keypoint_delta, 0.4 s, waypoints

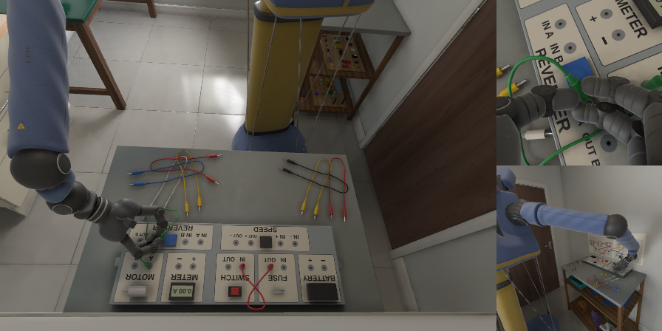R -200 745 195, 61 79 -11, -39 18 -90, 0, tips 0 -11 159, 15 11 161, -15 3 158. Base. Camera 793, 7 86 51, 100 -8 0

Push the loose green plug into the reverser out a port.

R500495495483512508476514502t500506497i500494497m500499500 B500500500
